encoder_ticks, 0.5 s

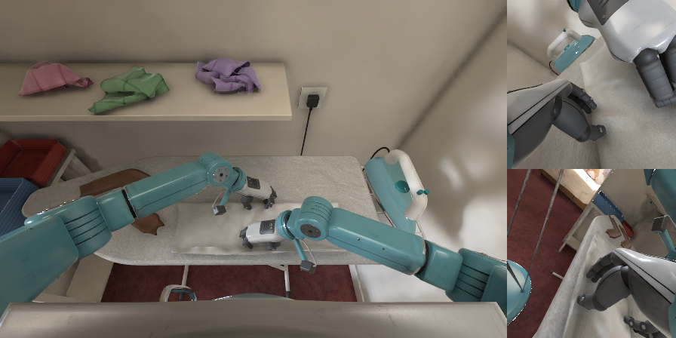R joints 26 30 -68 105 44 -51 -18, 287 -19 899, 0 0 -100, 18 98 0, 37, tips 15 21 124, 21 73 126, 5 73 125. L joints 43 17 -71 75 66 -48 -36, 408 -14 899, 0 0 -100, -16 99 0, 37, tips 15 -21 124, 21 -73 125, 4 -73 125. Torso joints 479. Base. Head 0 54. Camera 97 0 1526, 58 0 -81, 0 -100 0
2341,2391,1273,3244,2554,1466,1839,37,15,21,124,21,73,126,5,73,125,2538,2238,1237,2902,2798,1506,1643,37,15,-21,124,21,-73,125,4,-73,125,479,0,0,2048,2047,2667

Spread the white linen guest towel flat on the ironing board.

2339,2388,1272,3234,2552,1474,1834,38,15,20,124,21,73,125,5,73,125,2535,2233,1234,2892,2790,1513,1640,38,15,-20,124,21,-73,125,4,-73,125,479,0,0,2048,2048,2667
